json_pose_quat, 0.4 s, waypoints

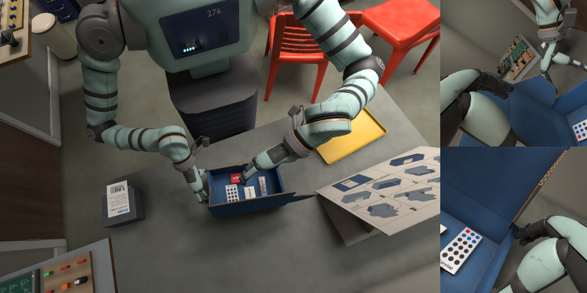R 390 -114 110, 2 28 -96, 99 -16 -3, 81, tips 13 -11 103, 18 89 104, 3 89 105. L 432 42 265, 13 -22 -97, -16 96 -24, 81, tips 13 10 103, 18 -89 104, 3 -89 105. Base. Camera 555 -33 803, -38 -1 -93, 25 96 -11
{"right": {"position": [0.390, -0.114, 0.110], "rotation": [0.100, -0.756, -0.640, -0.097], "gripper": 0.081, "thumb": [0.013, -0.011, 0.103], "index": [0.018, 0.089, 0.104], "middle": [0.003, 0.089, 0.105]}, "left": {"position": [0.432, 0.042, 0.265], "rotation": [0.057, -0.089, 0.987, -0.118], "gripper": 0.081, "thumb": [0.013, 0.010, 0.103], "index": [0.018, -0.089, 0.104], "middle": [0.003, -0.089, 0.105]}, "base": [0.000, 0.000, 0.000]}

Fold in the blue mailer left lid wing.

{"right": {"rotation": [0.099, -0.756, -0.640, -0.097], "middle": [0.003, 0.090, 0.105]}, "left": {"position": [0.474, 0.043, 0.313], "rotation": [0.085, -0.166, 0.966, -0.178], "middle": [0.003, -0.090, 0.105]}}
